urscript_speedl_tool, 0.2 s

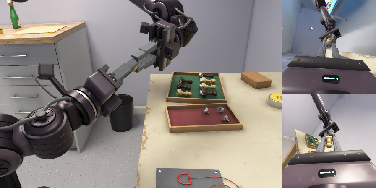R -37 157 465, 58 -22 78, 48 -69 -55, 26. L -15 151 490, -61 16 -78, -9 96 26, 19. Camera 350, -2 43 90, 100 5 0

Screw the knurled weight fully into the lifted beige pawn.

speedl(in_tool([0.002, -0.002, 0.000, -0.16, -0.02, 2.06]), a=5) # right
rq_move(255) # right
speedl(in_tool([0.000, 0.003, 0.008, 0.03, 0.02, 2.06]), a=5) # left
rq_move(226) # left
